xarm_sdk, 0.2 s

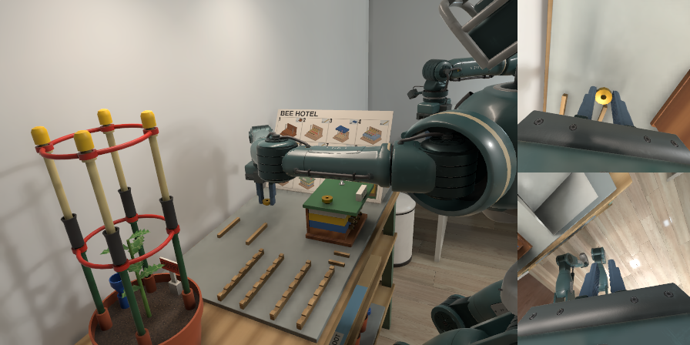R 329 -228 194, 0 1 -100, 3 -100 -1, 18. L 588 233 71, 1 1 -100, -88 -48 -2, 28. Base. Camera -236 798 566, 77 -51 -37, -58 -80 -11
right.set_servo_cartesian([328.5, -228.0, 194.0, -179.4, 0.2, 1.6])
right.set_gripper_position(135)
left.set_servo_cartesian([588.3, 232.6, 70.8, -179.1, 0.1, -61.4])
left.set_gripper_position(213)
base.move(0.0, 0.0, 0.0)

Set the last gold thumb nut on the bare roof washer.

right.set_servo_cartesian([328.5, -228.1, 193.8, -179.4, 0.2, 1.6])
left.set_servo_cartesian([562.0, 207.5, 90.8, -179.5, -0.1, -38.4])
left.set_gripper_position(4)
base.move(0.0, -0.1, 0.0)
